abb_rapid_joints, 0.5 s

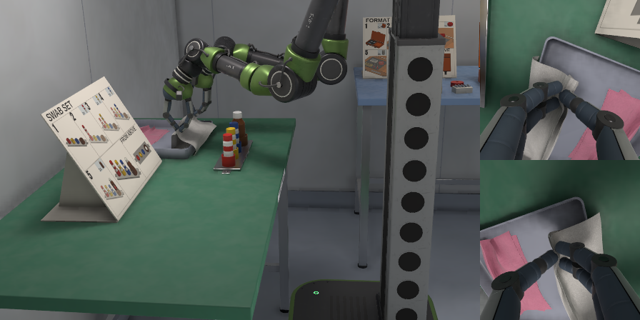R joints -3 -2 108 -18 -58 -157, 556 -235 86, 19 -6 -98, -94 28 -20, 0, tips 0 -11 145, 12 3 147, -12 5 147. L joints -34 18 86 -29 -73 -134, 569 -41 88, 4 0 -100, 98 19 4, 0, tips 0 7 146, 12 -6 147, -12 -7 147. Torso joints 666. Base. Camera 115 1704 595, 14 -93 -33, -99 -14 -4
T_ROB_R: MoveAbsJ [-3.0,-1.8,108.1,-18.2,-57.7,-157.3], vmax, fine, tool0;
T_ROB_R: g_MoveTo 0.0;
T_ROB_R: Set_thumb [0.0,-10.9,145.4];
T_ROB_R: Set_index [11.5,3.0,146.9];
T_ROB_R: Set_middle [-11.5,4.7,146.9];
T_ROB_L: MoveAbsJ [-33.9,18.0,86.1,-29.4,-73.5,-134.4], vmax, fine, tool0;
T_ROB_L: g_MoveTo 0.0;
T_ROB_L: Set_thumb [0.0,7.4,146.0];
T_ROB_L: Set_index [11.5,-5.5,147.1];
T_ROB_L: Set_middle [-11.5,-6.6,147.2];
Set_torso [665.9];
Set_base [0.0,0.0,0.0];

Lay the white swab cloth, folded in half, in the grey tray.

T_ROB_R: MoveAbsJ [-2.1,8.3,88.1,-19.9,-47.8,-154.3], vmax, fine, tool0;
T_ROB_R: Set_thumb [0.0,2.8,138.9];
T_ROB_R: Set_index [11.5,-8.0,141.2];
T_ROB_R: Set_middle [-11.5,-6.7,141.3];
T_ROB_L: MoveAbsJ [-30.0,28.5,61.7,-30.8,-59.4,-130.2], vmax, fine, tool0;
T_ROB_L: g_MoveTo 0.5;
T_ROB_L: Set_thumb [0.0,-7.7,138.6];
T_ROB_L: Set_index [11.5,6.0,142.0];
T_ROB_L: Set_middle [-11.5,5.4,142.3];
Set_base [0.0,0.1,0.0];
